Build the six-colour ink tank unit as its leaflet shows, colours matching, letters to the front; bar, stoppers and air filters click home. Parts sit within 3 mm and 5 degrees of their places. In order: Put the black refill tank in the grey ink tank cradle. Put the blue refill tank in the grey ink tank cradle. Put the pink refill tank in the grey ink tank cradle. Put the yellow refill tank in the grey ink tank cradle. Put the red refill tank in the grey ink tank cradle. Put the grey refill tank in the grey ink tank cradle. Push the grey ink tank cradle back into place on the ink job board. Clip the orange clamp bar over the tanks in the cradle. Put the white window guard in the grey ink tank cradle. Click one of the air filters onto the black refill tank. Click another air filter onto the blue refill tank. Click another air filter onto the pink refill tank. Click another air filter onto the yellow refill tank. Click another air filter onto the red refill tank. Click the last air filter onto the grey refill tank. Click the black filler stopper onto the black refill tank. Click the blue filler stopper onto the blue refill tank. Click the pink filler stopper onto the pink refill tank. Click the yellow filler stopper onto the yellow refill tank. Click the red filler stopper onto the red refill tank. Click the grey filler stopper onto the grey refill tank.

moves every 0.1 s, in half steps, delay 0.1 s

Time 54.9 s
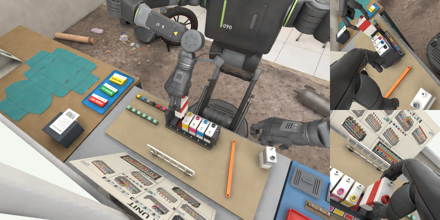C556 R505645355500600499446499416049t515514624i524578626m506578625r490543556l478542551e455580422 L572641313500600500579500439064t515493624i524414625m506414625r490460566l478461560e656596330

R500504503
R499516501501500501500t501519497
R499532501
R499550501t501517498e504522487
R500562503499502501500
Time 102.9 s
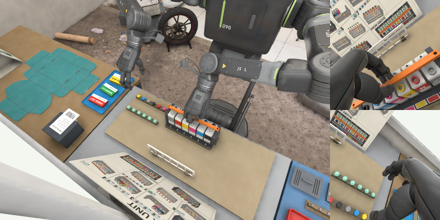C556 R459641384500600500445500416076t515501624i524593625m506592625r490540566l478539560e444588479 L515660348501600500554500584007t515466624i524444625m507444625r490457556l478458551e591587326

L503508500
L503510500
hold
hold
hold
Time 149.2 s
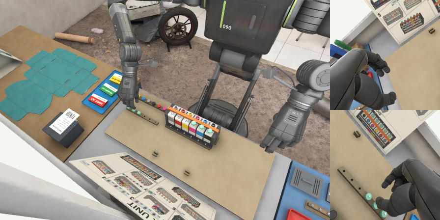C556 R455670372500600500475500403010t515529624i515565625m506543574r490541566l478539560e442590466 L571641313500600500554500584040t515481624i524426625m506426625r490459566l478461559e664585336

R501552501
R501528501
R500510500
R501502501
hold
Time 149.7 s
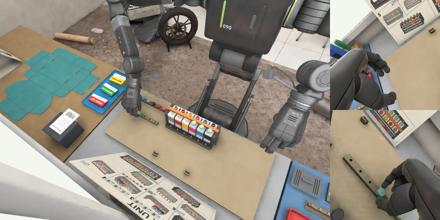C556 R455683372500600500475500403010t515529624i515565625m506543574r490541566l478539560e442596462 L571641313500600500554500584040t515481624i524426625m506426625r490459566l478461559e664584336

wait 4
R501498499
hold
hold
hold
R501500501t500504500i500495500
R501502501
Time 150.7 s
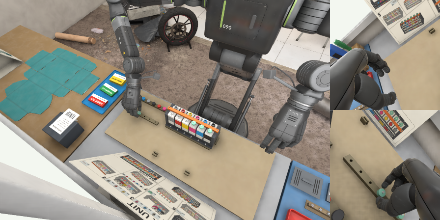C556 R455683372500600500475500403010t515529624i515565625m506543574r490541566l478539560e442596461 L571641313500600500554500584040t515481624i524426625m506426625r490459566l478461559e664584336

R503502500i500495500
Rt500499500i500498500
R500500500t501503499i501495498m500500499r500500499l501500499
Rt501507498i501493497m500500497r500500497l501500497
Ri501494498
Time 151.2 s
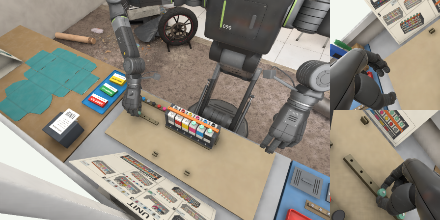C556 R455684371500600500475500403005t515531624i516560625m506543573r490541565l479539559e442596461 L571641313500600500554500584040t515481624i524426625m506426625r490459566l478461559e664584336

R501498501m500500497r500500497l500500497
R501490501m500500497r500500497l500500498
R501480501m500500497l500500498
R500462500m500500497r500500497l500501498
R500444500e500488523
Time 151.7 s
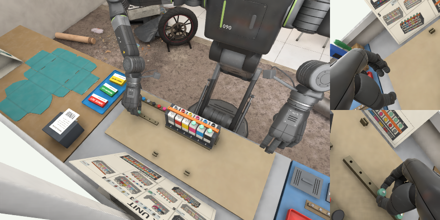C556 R455681372500600500475500403005t515532624i516560625m506544569r490540561l479539555e442595462 L571641313500600500554500584040t515481624i524426625m506426625r490459566l478461559e664584336

R501416501m500500497r500501498l500501498e500476531
R504398501500498500500
R518392493500488500500
R539410483501474499500m500501499r499501499l500501499
R568444468501454499500
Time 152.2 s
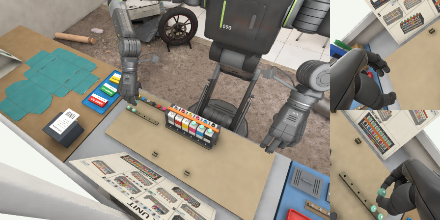C556 R458658371500600500481500402005t515532624i516560625m507544565r491541558l478541553e443588468 L571641313500600500554500584040t515481624i524426625m506426625r490459566l478461559e664585336

R592478458500440500500e502476443
R601496454500434500500
R603498452500432500500
R600498455499432499500
R601500454499432499500
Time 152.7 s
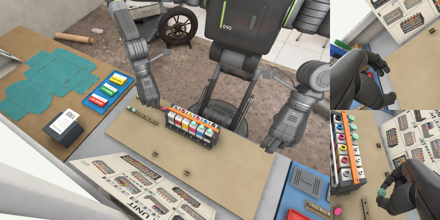C556 R482653359500600500536500407005t515532624i516560625m507545565r490542558l478542552e444583453 L571641313500600500554500584040t515481624i524426625m506426625r490459566l478461559e664585336

R600500455500432500500e522520404
R600500455500434500500e529524402
R587508463499442499500e530528415
R566518473499456499500
R535520487499476499500
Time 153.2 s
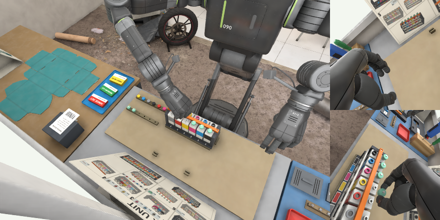C556 R507655348500600501581500441005t515532624i516560625m507545565r490542558l478542552e450589429 L571641313500600500554500584040t515481624i524426625m506426625r490459566l478461559e664584336

R510518499
R499512504
R497504503499500501500
R499498501
hold
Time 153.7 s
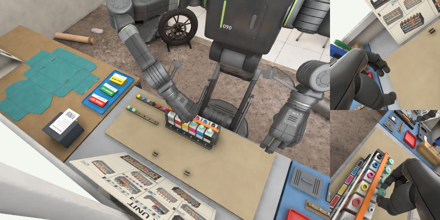C556 R509658347500600500584500446005t515532624i516560625m507545565r490542558l478542552e452593424 L571641313500600500554500584040t515481624i524426625m506426625r490459566l478461559e664584336

hold
R500500503
R499502504
R499506504
R499510501
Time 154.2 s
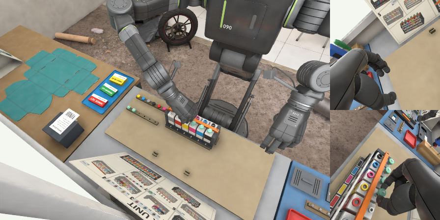C556 R509659347500600500584500446005t515532624i516560625m507545565r490542558l478542552e452593424 L571641313500600500554500584040t515481624i524426625m506426625r490459566l478461559e664584336

R499510501
R500506503
hold
hold
hold
hold
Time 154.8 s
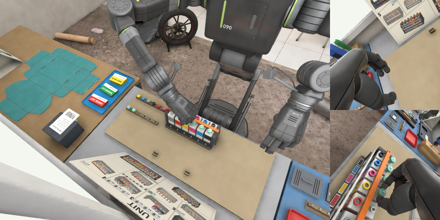C556 R509661346500600500584500446005t515532624i516560625m507545565r490542558l478542552e452594423 L571641313500600500554500584040t515481624i524426625m506426625r490459566l478461559e664584336

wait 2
R499498504
hold
Rt502507499
hold
Rt502509498i501493498
R500502503t502514495i502487496
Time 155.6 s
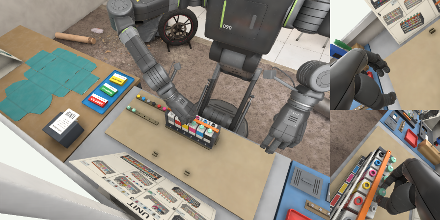C556 R509661347500600500584500446005t516533624i516560625m507545565r490542558l478542552e452594424 L571641313500600500554500584040t515481624i524426625m506426625r490459566l478461559e664584336

R500508503t502517494i503483494m500500499r500501499
R499514504t502518494i503482494
R500520506m500500498l500500499
R500520506t501517494
Rr500500499
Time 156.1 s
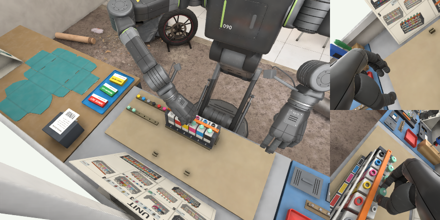C556 R509662347500600499584499446003t516534624i516559625m507545563r490543557l478542551e452595424 L571641313500600500554500584040t515481624i524426625m506426625r490459566l478461559e664584336

R499512504
R499508504
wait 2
R499506504t501509497i501491497
R499502504t500501500i500499500
R499500504t500499500i500501500
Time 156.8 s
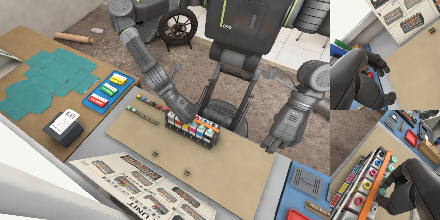C556 R509662347500600499584500446004t516533624i516559625m507545563r490543556l478542551e452595424 L571641313500600500554500584040t515481624i524426625m506426625r490459566l478461559e664584336

R499494504t500499500i500502500
R499474504t500498500i500502500
R492456506500504500500t500498500i500502500e496472510
R462454519499522499500e482460541
R431468536500540500500i500502500m500499505r500500503l501499504
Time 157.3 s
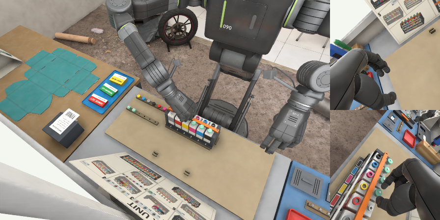C556 R508656347500600500583500444009t515530624i516563626m507545563r490543556l478542551e452592425 L571641313500600500554500584040t515481624i524426625m506426625r490459566l478461559e664584336

R408484547500554500500m500499504r500499504l500499503
R399494552500560500500m500499508r500498507l501498506
R396498552500562500500l500500503e478482599
R396498552500562500500m500501504r500501503l500500503e485484595
R397500550500562500500t500499501m500500502r500500502l500500502e491488592
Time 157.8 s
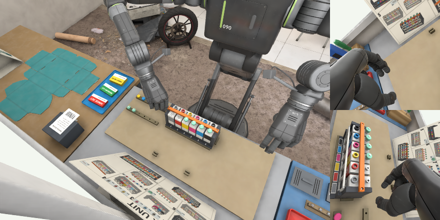C556 R483653360500600500544500410009t515530624i516565626m507543571r490541563l478540557e444585448 L571641313500600500554500584040t515481624i524426625m506426625r490459566l478461559e664584336

R397500550500562500500m500500502r500500502
R396500552500562500500t500499500
R397502550500562500500m499500502r500499501l501500501
R413528543501554501500
R431558533503542500500l501499501
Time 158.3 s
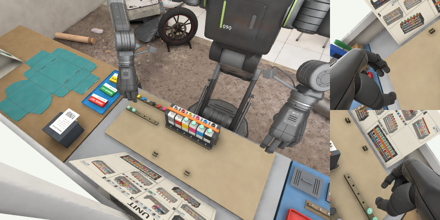C556 R456654373500600499490499401010t515529624i516565626m506543574r490540566l479540559e443586471 L571641313500600500554500584040t515481624i524426625m506426625r490459566l478461559e664585336

R462586519503524500500e496524499
R486602506e497528475
R501596499e495528468
R503580500e497528472
R501552501
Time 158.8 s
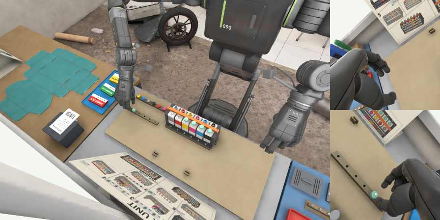C556 R449677376501600501475501403011t515528624i516565626m506543574r490540566l479539560e442593470 L571641313500600500554500584040t515481624i524426625m506426625r490459566l478461559e664584336

R501530501
hold
hold
hold
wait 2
R501498499
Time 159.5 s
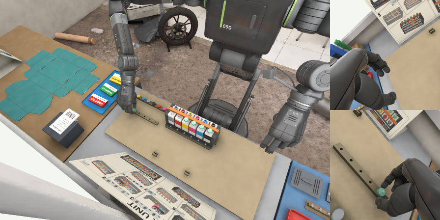C556 R449683376500600500475500403011t515528624i516565626m506543574r490540566l479539560e442596467 L571641313500600500554500584040t515481624i524426625m506426625r490459566l478461559e664584336

hold
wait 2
R501502499t500505500i500494500
R501504499
Ri500494500
R501500501t500501500i500498499
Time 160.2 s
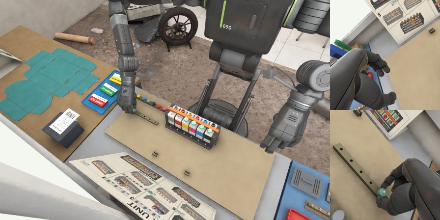C556 R449684376500600500475500403006t515531624i516561626m506543574r490540566l479539560e442596466 L571641313500600500554500584040t515481624i524426625m506426625r490459566l478461559e664584336

Rt501505499i501494498m500500499r500500499l500500499
Rt500508497i501492497m501500497r500500497l500500497
Rt501508498
R500498500m500500497r500500497l501500497
R500490500m500500497r500500497l501501497
